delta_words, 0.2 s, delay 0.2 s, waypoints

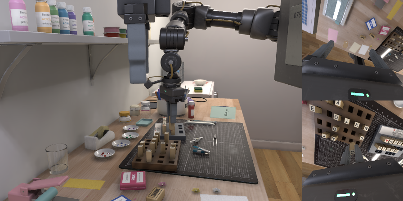R 70 264 872, 0 100 -1, -36 1 93, 14. L -17 35 377, 0 100 0, 2 0 100, 110. Base. Camera 1106, 0 22 98, 100 2 0

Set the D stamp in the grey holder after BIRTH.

R right 10 away 110 cw 49 close 4 L right 0 B501500500
